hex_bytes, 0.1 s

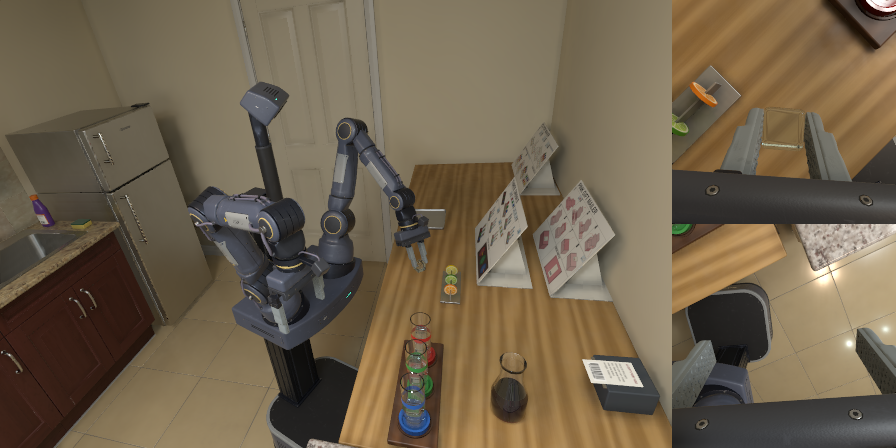R -148 558 653, 0 100 0, -59 0 -81, 110. L 182 795 1114, 17 91 -37, -91 0 -41, 31. Base. Camera 991, -6 48 88, 99 13 0

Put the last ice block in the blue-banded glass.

8008008008008008000008FE8AE83D7C17F8867C35800800800
